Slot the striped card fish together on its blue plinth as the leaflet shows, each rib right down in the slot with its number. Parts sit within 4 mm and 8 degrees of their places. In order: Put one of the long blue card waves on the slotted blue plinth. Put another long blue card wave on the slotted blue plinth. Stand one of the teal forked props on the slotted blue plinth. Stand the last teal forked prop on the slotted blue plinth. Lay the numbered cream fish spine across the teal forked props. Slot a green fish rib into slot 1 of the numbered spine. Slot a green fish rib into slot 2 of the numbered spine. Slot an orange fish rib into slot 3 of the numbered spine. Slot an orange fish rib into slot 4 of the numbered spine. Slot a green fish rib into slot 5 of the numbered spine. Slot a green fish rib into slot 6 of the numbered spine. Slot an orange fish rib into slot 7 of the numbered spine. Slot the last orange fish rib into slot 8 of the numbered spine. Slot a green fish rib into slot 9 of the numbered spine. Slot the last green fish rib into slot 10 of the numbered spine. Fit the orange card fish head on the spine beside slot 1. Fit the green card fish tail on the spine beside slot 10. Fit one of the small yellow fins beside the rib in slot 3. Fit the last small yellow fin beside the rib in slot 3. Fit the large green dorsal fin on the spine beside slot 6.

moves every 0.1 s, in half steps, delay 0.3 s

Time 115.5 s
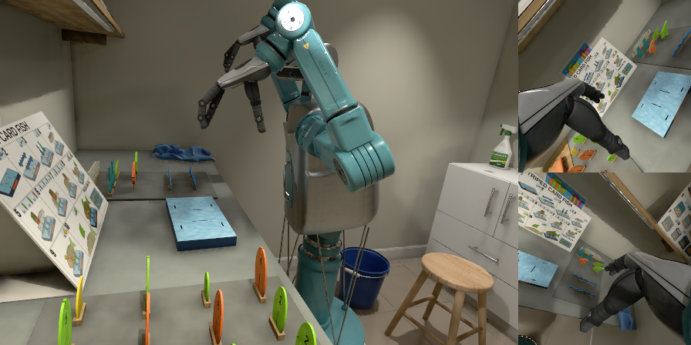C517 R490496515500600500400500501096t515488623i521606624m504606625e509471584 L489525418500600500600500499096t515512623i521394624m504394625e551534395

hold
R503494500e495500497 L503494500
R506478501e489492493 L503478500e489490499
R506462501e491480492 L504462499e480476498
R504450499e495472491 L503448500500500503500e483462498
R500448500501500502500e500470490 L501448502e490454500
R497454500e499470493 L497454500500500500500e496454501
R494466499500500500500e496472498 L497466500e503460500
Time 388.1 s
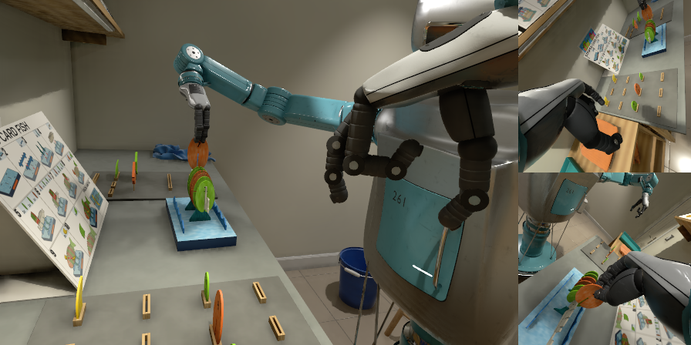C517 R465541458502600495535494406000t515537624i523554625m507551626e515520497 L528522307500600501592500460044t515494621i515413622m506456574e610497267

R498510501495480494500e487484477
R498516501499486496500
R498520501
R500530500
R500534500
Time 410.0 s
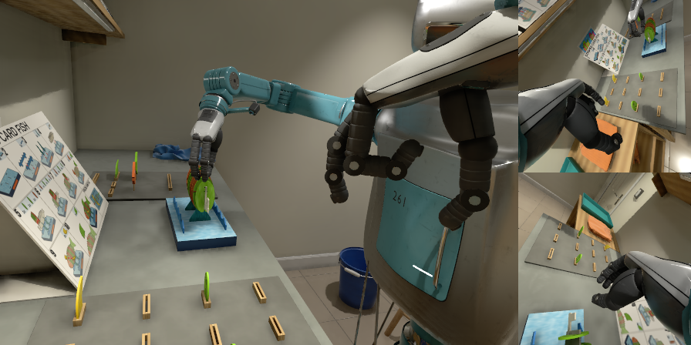C517 R477553412498600494470494405022t515528625i524566626m507565625e518511499 L528522307500600500592500460044t515494621i515413622m506456574e610497267

R528502396497534500500e464468406
R528500396500536500500
R529498395500536500500
R529498395498536501500
R530500397498534501500
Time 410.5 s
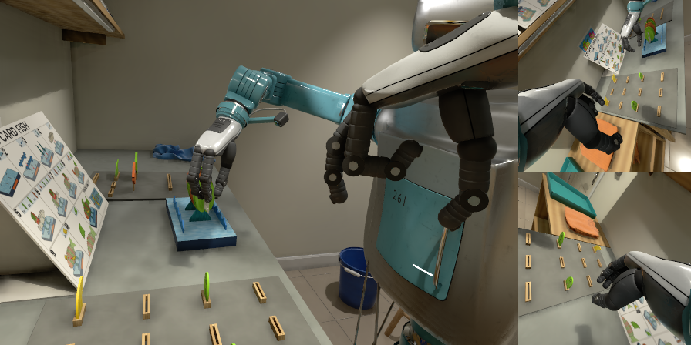C517 R484553385496600495443493418022t515528625i524566626m507565625e508503477 L528522307500600500592500460044t515494621i515413622m506456574e610497267

R529502398498534501500e502486371
R529510398500534500500e513488372
R527518402500532500500e522500373
R526534408498530501500e528516381
R524548415498530501500e530542387
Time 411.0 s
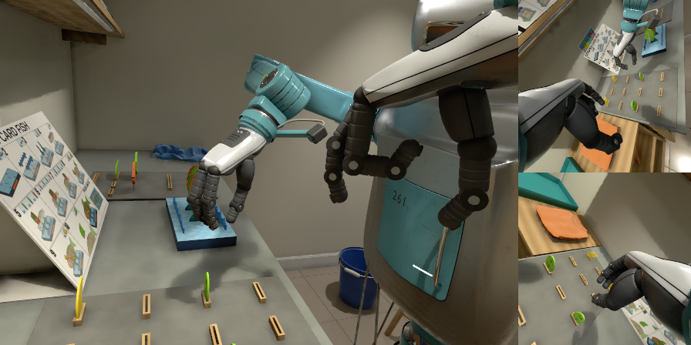C517 R492553357495600497420494440022t515528625i524566626m507565625e506499443 L528522307500600500592500460044t515494621i515413622m506456574e610497267

R522558421498526501500e528574401
R520564428500522500500e531592414
R512562447500518500500e530588438
R508558468498512501500e523576461
R502544486e510552484
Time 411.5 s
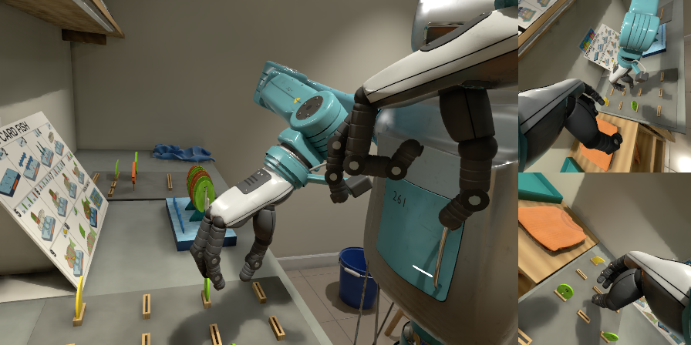C517 R498564334494600498407494463023t515528625i524566626m507565625e514513415 L528522307500600500592500460044t515494621i515413622m506456574e610497267

R499530496
R497514500
hold
hold
hold
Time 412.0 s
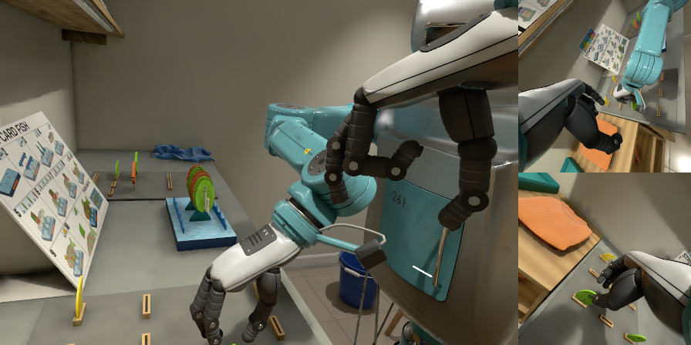C517 R499576328494600498405493470023t515528625i524566626m507565625e517524410 L528522307500600501592500460044t515494621i515413622m506456574e610498267

R500506500t500505500i500496500m500497500
R501512502502500499500t500508500i500494500m500495500e501516502
R501518502i500494500m500495500e503524500
R500522500t500507500i500493500m500495500e502526503
R500520500t500506500i500493500m500495500
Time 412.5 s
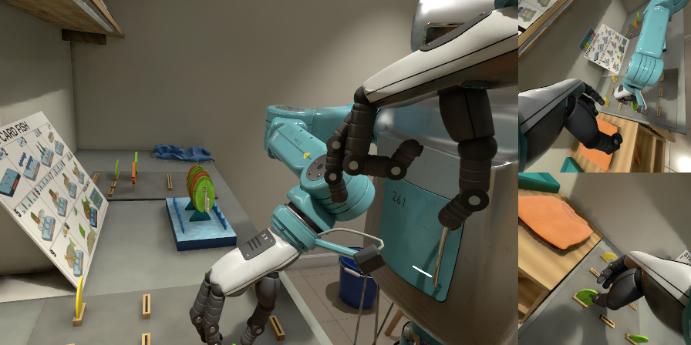C517 R499577328494600498405493470018t515530625i524564626m507564625e517524410 L528522307500600501592500460044t515494621i515413622m506456574e610498267

R500514500t500506500i500493500m500495500
Rt500505499i500494499m500494500
Rt500502499i499498499m500494500
Rt501506498i499496499m499499499
Ri499496499
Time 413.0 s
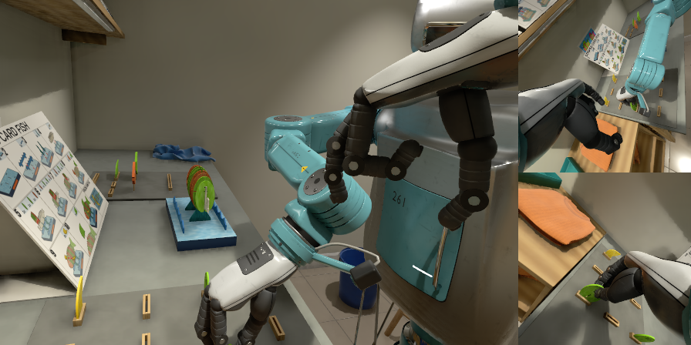C517 R499581329494600499405494470000t515539625i525554626m507555626e517530410 L528522307500600501592500460044t515494621i515413622m506456574e610498267

hold
Rm500499499
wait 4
R503496500
R503488500
R501478502
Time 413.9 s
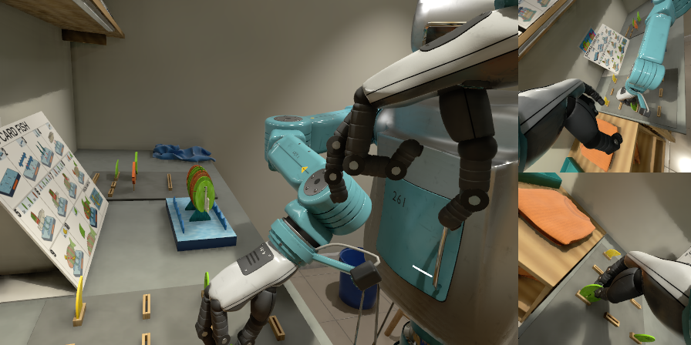C517 R499581329494600499405494470000t515540625i525553626m506555625e517530410 L528522307500600501592500460044t515494621i515413622m506456574e610498267

R500464503502498499500
R496450508503498498500
R491436525511496494500
R487428541519494492500e487448518
R481424556527492489500e486426524
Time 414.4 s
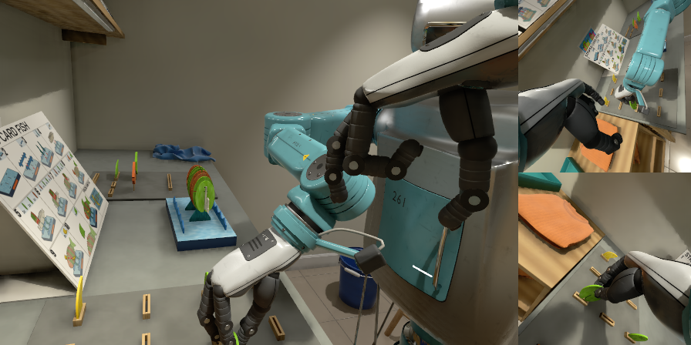C517 R499574329495600500405495469000t515540625i525553626m506555625e516526411 L528522307500600501592500460044t515494621i515413622m506456574e610498267

R477422567533490487500e490414529
R474422574533488484500e492420532
R474424577531486481500e495426535
R472428581528484478500e494438541
R472430581525484477500e494454543
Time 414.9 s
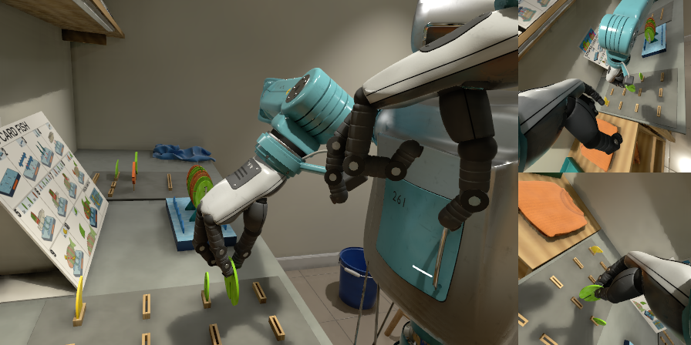C517 R495554345504597523408513462000t515540625i525553626m506556625e513508417 L528522307500600501592500460044t515494621i515413622m506456574e610497267

R472436584523482474500e491470540
R472446584520480474500e491476543
R472458586516478472500e490474549
R473470585510476471500e488482553 Le501496502
R473478588508476471500e489486557
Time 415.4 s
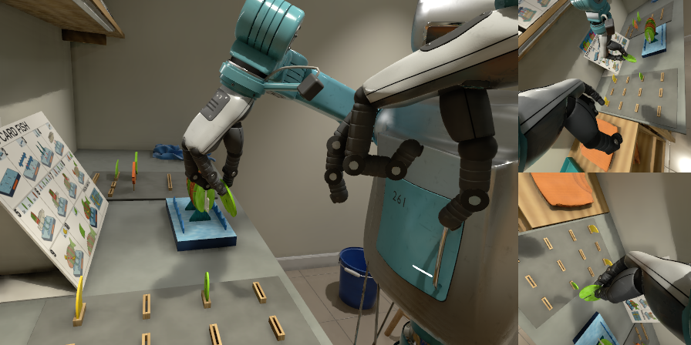C517 R488536368518588544421540454000t515540625i525553626m506556625e511497428 L528522307500600501592500460044t515494621i515413622m506456574e610497267

R473484588505474471500e489490557 Le497504500
R473480588499474473500e490494561
R474482587494472474500e491500563
R474482587491472476500e494494561
R476482585488472479500e495498558
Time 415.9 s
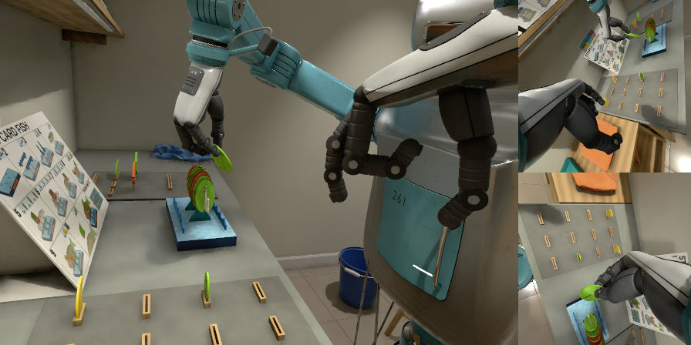C517 R482530391528579554446560441000t515540625i525553626m506556625e508493444 L528522307500600501592500460044t515494621i515413622m506456574e610498267

R475480584484472480500e497510561
R475482584481472482500e499508560
R476484583480472485500e506496556
R478484581477472487500
R478492579476472489500
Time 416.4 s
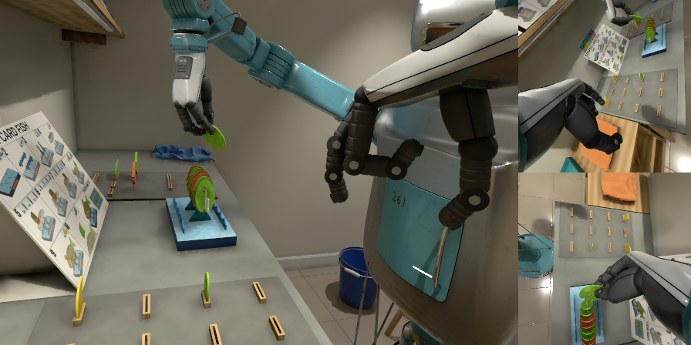C517 R476525413530581551475558423000t515540625i525553626m506556625e507494460 L528522307500600501592500460044t515494621i515413622m506456574e610497267

R478502579474474493500
R481514579473474496500
R483520575472474500500
R482526573471476502500
R482528573471476502500
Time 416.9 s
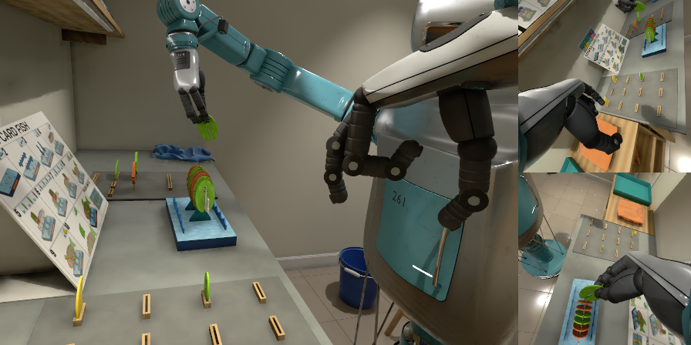C517 R470524434525589538500539408000t515540625i525553626m506556625e509498475 L528522307500600501592500460044t515494621i515413622m506456574e610497267

R483530572471478505500e512526547
R484532569471478508500e520524548
R484534569472480512500
R484536569470480514500
R486538562472482512500
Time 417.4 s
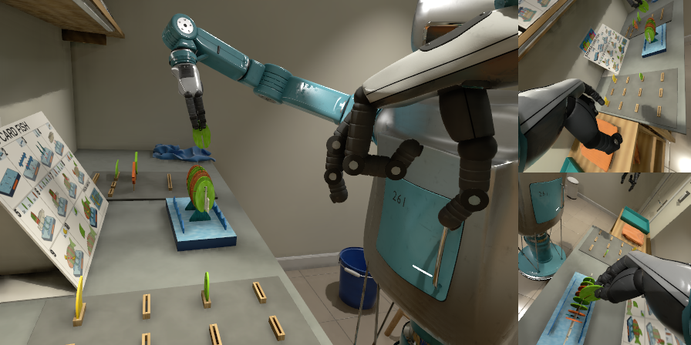C517 R465532452515597517520514403000t515540625i525553626m506556625e512505488 L528522307500600501592500460044t515494621i515413622m506456574e610498267

R488538556476484511500
R491540537483488508500
R496540521491492505500
R499530508
R500520503
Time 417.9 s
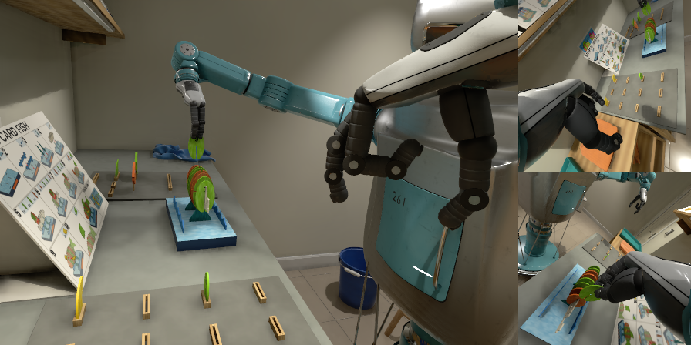C517 R462542466504600496534495406000t515540625i525553626m506556625e515513496 L528522307500600501592500460044t515494621i515413622m506456574e610498267

R499510498
hold
hold
hold
hold
